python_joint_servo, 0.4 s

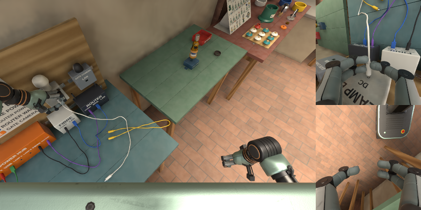R joints -31 32 119 27 -84 -75, 263 -341 78, 0 0 -100, 0 100 0, 36, tips 0 -27 130, 12 26 131, -12 26 131. L joints 3 51 82 79 -69 -58, 510 449 194, 37 -40 -84, -58 61 -55, 3, tips 0 11 128, 12 -8 130, -12 -10 130. Torso joints 910. Base. Head 0 58. Camera 121 1 817, 52 0 -85, 0 -100 0
right.servo_j([-0.538, 0.561, 2.072, 0.474, -1.468, -1.310])
right.gripper.move(0.036)
right.move_thumb(0.000, -0.027, 0.130)
right.move_index(0.012, 0.026, 0.131)
right.move_middle(-0.012, 0.026, 0.131)
left.servo_j([0.056, 0.889, 1.438, 1.374, -1.212, -1.015])
left.gripper.move(0.003)
left.move_thumb(0.000, 0.011, 0.128)
left.move_index(0.012, -0.008, 0.130)
left.move_middle(-0.012, -0.010, 0.130)
torso.move(0.910)
base.move(0.000, 0.000, 0.000)
head.move(0.001, 1.020)

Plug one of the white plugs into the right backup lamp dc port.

right.servo_j([-0.534, 0.556, 2.071, 0.471, -1.473, -1.313])
right.move_thumb(0.000, -0.028, 0.131)
right.move_index(0.012, 0.027, 0.131)
left.servo_j([0.101, 0.869, 1.383, 1.358, -1.236, -1.047])
left.gripper.move(0.000)
left.move_thumb(0.000, -0.006, 0.116)
left.move_index(0.012, 0.007, 0.120)
left.move_middle(-0.012, 0.007, 0.120)
head.move(-0.001, 1.018)
